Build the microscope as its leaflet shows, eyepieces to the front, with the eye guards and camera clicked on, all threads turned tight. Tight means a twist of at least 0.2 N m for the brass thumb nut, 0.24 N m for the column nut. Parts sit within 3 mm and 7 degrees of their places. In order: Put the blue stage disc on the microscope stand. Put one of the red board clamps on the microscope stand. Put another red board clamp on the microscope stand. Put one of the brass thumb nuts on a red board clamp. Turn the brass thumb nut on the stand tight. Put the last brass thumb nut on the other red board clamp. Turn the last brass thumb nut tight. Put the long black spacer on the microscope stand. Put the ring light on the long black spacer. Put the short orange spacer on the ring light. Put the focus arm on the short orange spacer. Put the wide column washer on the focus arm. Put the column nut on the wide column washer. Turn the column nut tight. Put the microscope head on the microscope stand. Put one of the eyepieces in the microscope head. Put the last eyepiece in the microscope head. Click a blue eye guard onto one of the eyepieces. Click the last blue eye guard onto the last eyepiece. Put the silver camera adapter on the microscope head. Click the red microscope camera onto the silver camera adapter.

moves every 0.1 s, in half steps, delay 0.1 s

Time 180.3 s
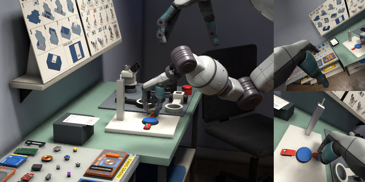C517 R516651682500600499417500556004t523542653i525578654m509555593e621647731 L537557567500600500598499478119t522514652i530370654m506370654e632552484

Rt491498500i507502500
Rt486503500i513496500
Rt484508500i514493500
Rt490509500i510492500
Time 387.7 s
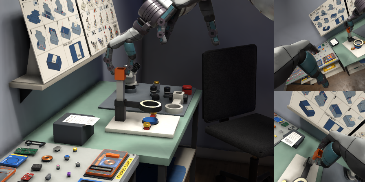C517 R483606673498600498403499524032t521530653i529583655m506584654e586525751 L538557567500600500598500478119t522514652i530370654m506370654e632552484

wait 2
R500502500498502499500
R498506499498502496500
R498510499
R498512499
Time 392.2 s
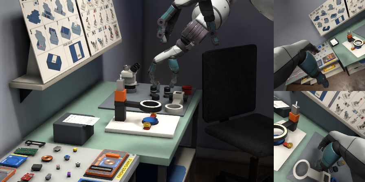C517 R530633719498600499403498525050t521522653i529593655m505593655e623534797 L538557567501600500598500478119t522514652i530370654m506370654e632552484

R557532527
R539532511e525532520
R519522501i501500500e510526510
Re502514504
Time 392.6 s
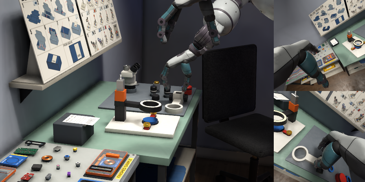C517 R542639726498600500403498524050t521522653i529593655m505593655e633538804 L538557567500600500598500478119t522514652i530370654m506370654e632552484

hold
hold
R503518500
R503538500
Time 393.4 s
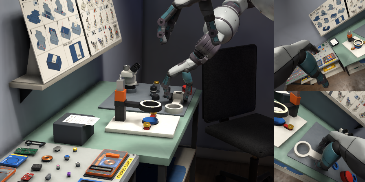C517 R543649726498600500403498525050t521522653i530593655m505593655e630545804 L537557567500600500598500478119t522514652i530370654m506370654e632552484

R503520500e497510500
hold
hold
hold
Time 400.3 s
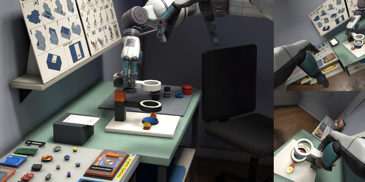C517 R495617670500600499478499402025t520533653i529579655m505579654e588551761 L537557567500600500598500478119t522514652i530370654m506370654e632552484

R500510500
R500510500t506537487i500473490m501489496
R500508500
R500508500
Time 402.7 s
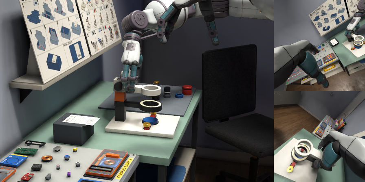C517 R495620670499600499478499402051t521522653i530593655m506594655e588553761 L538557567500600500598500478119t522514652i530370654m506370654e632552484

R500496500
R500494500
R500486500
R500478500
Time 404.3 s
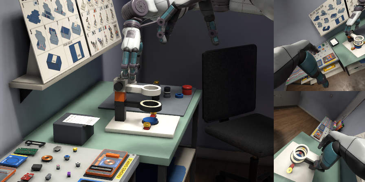C517 R495608670499600499478499402053t521519654i529598656m506588652e588546761 L538557567500600500598500478119t522514652i530370654m506370654e632552484

Rt500471498i493526497m502471452
Ri495516496m502486466
hold
Rm500499493
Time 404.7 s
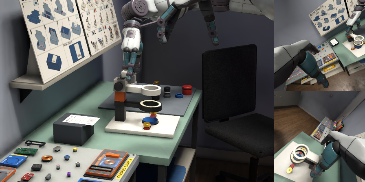C517 R495608670499600499478499402081t521489652i522627654m508554602e588546761 L537557567500600500598500478119t522514652i530370654m506370654e632552484

Rm500500494
R503498507t500507502i500498501m500501495
R516490526t500510502i500495502
R529484553500502500500t500512501i500492502e534490552
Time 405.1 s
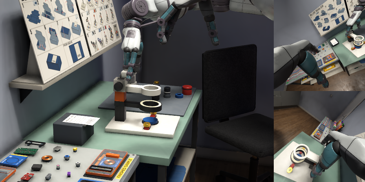C517 R495608671499600499478499402080t521490653i521628653m508554593e588546762 L537557567500600500598500478119t522514652i530370654m506370654e632552484

R535480582500506500500t500511500i500490501e549488569
R531484604498508499500t500509499i500490500e557490575
R524484624498510499500t500509500i500490500e561494576
R519492634498512499500t500509500i500491500e567498575
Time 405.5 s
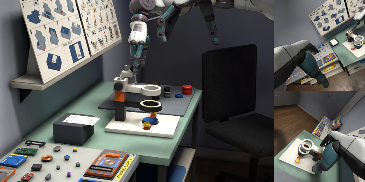C517 R502604689499600499474498403059t521505653i522615655m508555593e597544774 L538557567500600500598500478119t522514652i530370654m506370654e632552484

R513494640498514499500t500509496i500490498e566502570 Le500498500
R507498641500514500500t501510489i500490493e558508559
R504508641501516498500t502509484i501490487e556512553
R500504640500516500500t502507486i503491484e555508547
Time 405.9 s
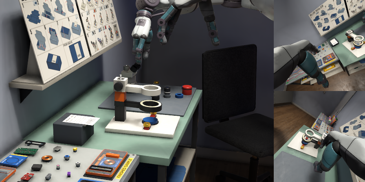C517 R504604717499600498465498407039t522518646i522600650m508555593e610545789 L538557567500600500598500478119t522514652i530370654m506370654e632552484

R499508642500518500500t501505490i501497492e550506541
R497512641500518500500i501498496e544508534
R495516640501518498500i500498497e533516526
R491520639500518500500t501500500i501498497e531518522
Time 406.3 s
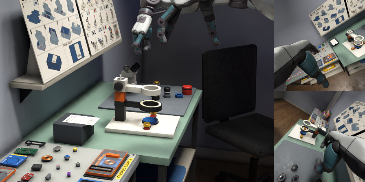C517 R504606746499600497453497412029t524524633i524594638m508555593e621546798 L538557567500600500598500478119t522514652i530370654m506370654e632552484

R491524639500518500500t501500500e524516518
R489530638500518500500e516518512
R488534637500516500500e505522504
R487542634502516501500e496526499
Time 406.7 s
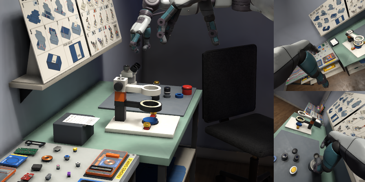C517 R502611774498600496442496418028t525524633i525592635m508555593e626550801 L538557567500600500598500478119t522514652i530370654m506370654e632552484

R485550630502516501500e489526492
R483562623502516501500e473534483
R481574612502516501500e462542475
R482590593502514501500e457552467
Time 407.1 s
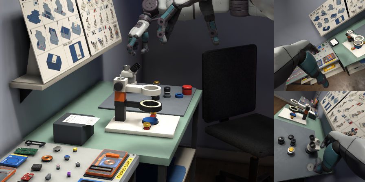C517 R500621801498600496434496425028t525524633i525592635m508555593e623556800 L538557567500600500598500478119t522514652i530370654m506370654e632552484

R484604560502512501500e460556466
R487608525502510501500e471556472
R491606491503508500500e490550483
R494592471504506501500e502540497
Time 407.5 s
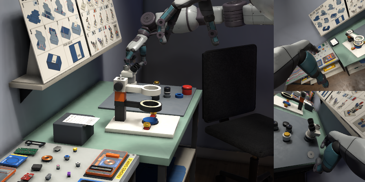C517 R497642812497600496428495431028t525524633i525592635m508555593e615568793 L537557567500600500598499478119t522514652i530370654m506370654e632552484

R497574463e509532501
R499552470e508524503
R499528484e504512501
hold
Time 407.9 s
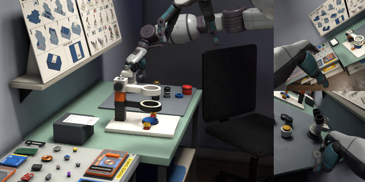C517 R497656806497600498427497432028t525524633i525592635m508555593e616575792 L538557567500600500598500478119t522514652i530370654m506370654e632552484

R500500500
hold
hold
R500504500497500500500
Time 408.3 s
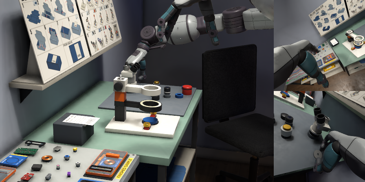C517 R497656806497600498427496432028t525524633i525592635m508555593e616575792 L538557567500600500598500478119t522514652i530370654m506370654e632552484

R502508501
R502512501
R501512498
R501512498
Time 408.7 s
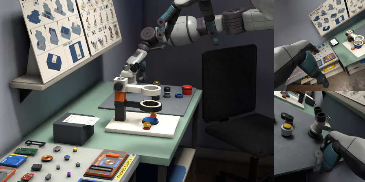C517 R497658806497600497427495432028t525524633i525592635m508555593e616576792 L537557567500600500598500478119t522514652i530370654m506370654e632552484

R500512500
R500512500
R500512500
hold
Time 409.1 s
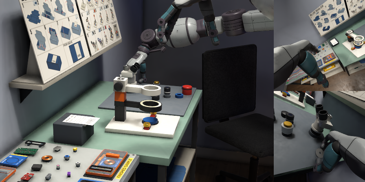C517 R497660806497600497427495432028t525524633i525592635m508555593e615578791 L538557567500600500598500478119t522514652i530370654m506370654e632552484

R500500500t499500501
Rt499499501
hold
hold
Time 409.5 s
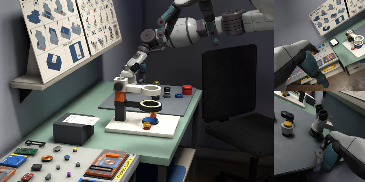C517 R497660806497600497427496432028t524524633i525592635m508555593e615578791 L538557567500600500598500478119t522514652i530370654m506370654e632552484

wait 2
Rt500502500i500497500
Rt500504500i500495500
Rt500505500i501495500
Rt500505500i501495500
Ri501495500
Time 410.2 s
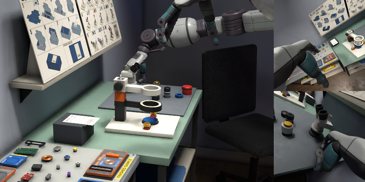C517 R497660806497600497427496432022t524528633i525587635m508555593e615578791 L538557567500600500598500478119t522514652i530370654m506370654e632552484

Ri500495500
Rt500500499i500498499
Rt500501499i500498499m500500497
Rt501504499i501496499m500500496
Rt500504499m500500496
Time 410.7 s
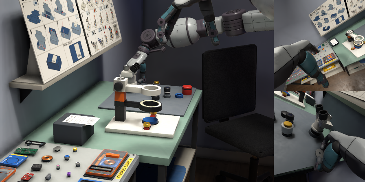C517 R497660806497600497427495432020t524529633i525584635m508555591e615578791 L538557567500600500598500478119t522514652i530370654m506370654e632552484

Rm500500497
hold
Ri500495498
hold
Rt500504499i501494498m500500498
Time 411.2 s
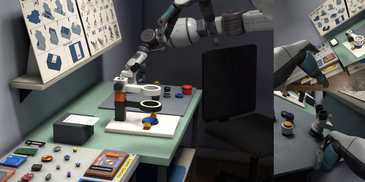C517 R497660806497600497427495432019t524530633i526585636m508555587e615578791 L538557567500600500598500478119t522514652i530370654m506370654e632552484

R499500502
Rt500505498i501493497m500500497
R500500500
R500498500t500506498i501492497m500500497
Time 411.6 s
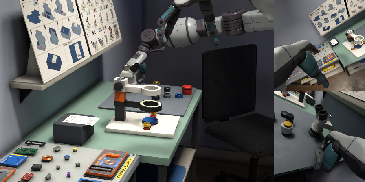C517 R497660806497600497427495432019t524530634i525585636m509555584e615578791 L538557567500600500598500478119t522514652i530370654m506370654e632552484

R500498500
Rt500508497i501491496m500501497
R500498500
Ri502490496m500501498
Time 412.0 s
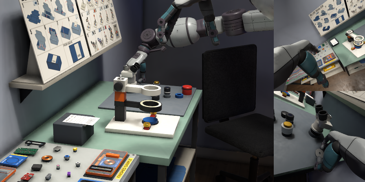C517 R497660806497600497427495432019t524530634i525585635m509555581e615578791 L538557567500600500598500478119t522514652i530370654m506370654e632552484

R500498500
hold
hold
R500482500
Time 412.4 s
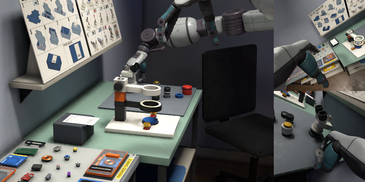C517 R497659806497600497427495432020t524530634i526585635m509556580e616577791 L538557567500600500598500478119t522514652i530370654m506370654e632552484

R498464499
R498440499
R501428498
R500404503e516448522
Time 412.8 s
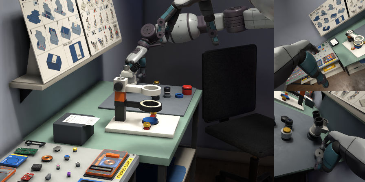C517 R497651805497600497427495432020t524530634i526584635m509556580e617574793 L537557567500600500598500478119t522514652i530370654m506370654e632552484

R500392500e513440519
R499386492e514440518
R498396479498504499500e517446517
R493410451498510499500e528448520
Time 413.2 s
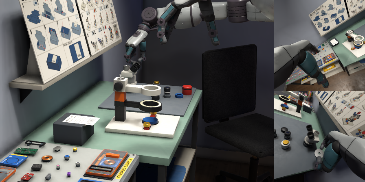C517 R497630804496600497427495432019t524530634i526584635m509556580e621563798 L538557567500600500598500478119t522514652i530370654m506370654e632552484

R492424423500516500500e532450523
R491440393500522500500e534454522
R490452377499526502500e524448515
R487464367499528502500
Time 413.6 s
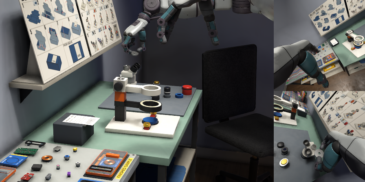C517 R495615788497600497418496442019t524530634i526584635m509556580e626553802 L538557567500600500598499478119t522514652i530370654m506370654e632552484

R487470367499530502500
R488480366500532500500e486442485 Le500502500
R488484363500534500500e473434473
R486484362499534502500e459430461
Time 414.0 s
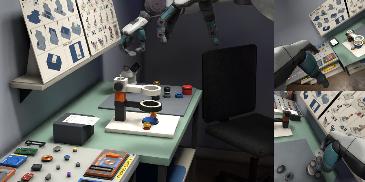C517 R492610760496600498408495461019t524530634i526584635m509556580e626542801 L538557567500600500598499478119t522514652i530370654m506370654e632552484

R488488363499534502500e455432453
R488490363500534500500e448436443
R488494363498536499500e438448433
R485496363500534500500e432458424
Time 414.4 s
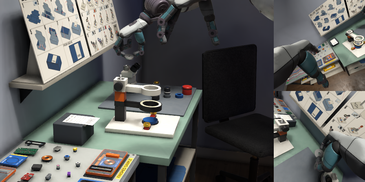C517 R490607736495600499402495481019t524530634i526584635m509556580e617528792 L538557567500600500598499478119t522514652i530370654m506370654e631552484

R485496363500532500500e429466417
R486498362500532500500e428476411
R485496363499530502500e427480403
R486500369500526500500e431488401
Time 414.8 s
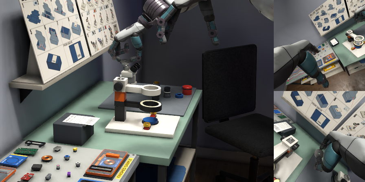C517 R486606704495600500400495507019t524530634i526584635m509556580e603521775 L537557567500600500598499478119t522514652i530370654m506370654e631552484

R487500377502520501500e439492404
R487500395502514501500e450496415
R492500413500510500500e461500430
R493508441e473504451
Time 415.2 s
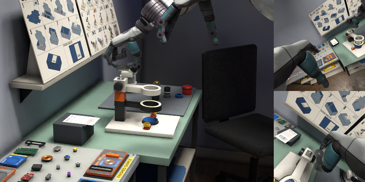C517 R484607681495600501402495520019t524530634i526584635m509556580e591519756 L537557567501600500598499478119t522514652i530370654m506370654e631552484

R495512466
R498514489
R500508497499500502500
hold
